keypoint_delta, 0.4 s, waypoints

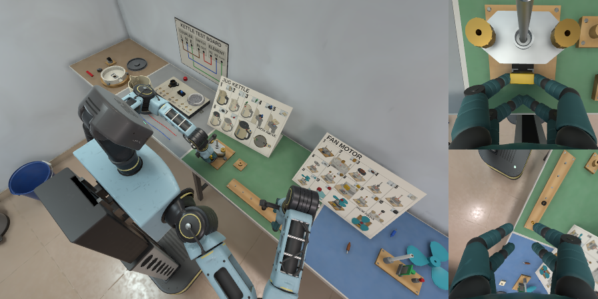R 211 749 219, 0 100 8, 25 -8 97, 29, tips 19 -23 131, 19 23 131, -19 22 131, -19 -23 131. L -61 965 595, 15 98 16, 75 -1 -66, 29, tips 19 21 130, 19 -24 131, -19 -5 125, -19 5 125. Base. Camera 1020, 2 83 56, 100 -2 0

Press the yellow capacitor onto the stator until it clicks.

R500500500499500496501500505m500500500r500500500 L510503525473502465495507444t500475490i500542477m500519488r500481488 B500500500
